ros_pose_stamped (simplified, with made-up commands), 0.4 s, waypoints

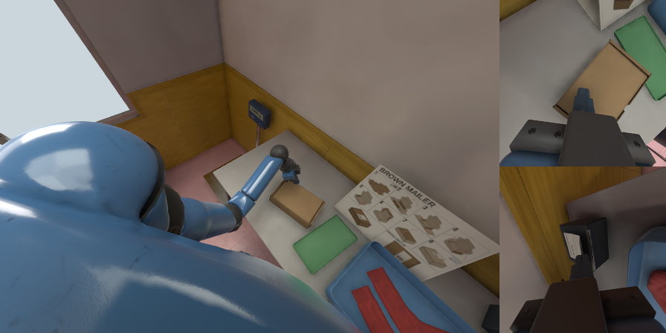R 377 -823 115, 68 -29 -67, -62 26 -74, 0. L 565 50 133, 17 -47 -87, -94 -35 0, 0. Base. Camera 92 36 856, 49 29 -82, 51 -86 0
right_pose: {position: {x: 0.3772, y: -0.8234, z: 0.1152}, orientation: {x: -0.506, y: 0.763, z: -0.337, w: 0.222}}
right_gripper: {position: 0.0001}
left_pose: {position: {x: 0.5650, y: 0.0497, z: 0.1333}, orientation: {x: 0.793, y: -0.552, z: 0.213, w: 0.148}}
left_gripper: {position: 0.0000}
base: {forward: 0.0000, left: 0.0000, turn_left: 0.000}

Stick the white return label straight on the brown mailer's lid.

right_pose: {position: {x: 0.3830, y: -0.8264, z: 0.1710}, orientation: {x: -0.506, y: 0.763, z: -0.336, w: 0.220}}
right_gripper: {position: 0.0000}
left_pose: {position: {x: 0.5651, y: 0.0499, z: 0.1334}, orientation: {x: 0.793, y: -0.551, z: 0.213, w: 0.149}}
left_gripper: {position: 0.0003}
base: {forward: 0.0001, left: 0.0000, turn_left: 0.000}
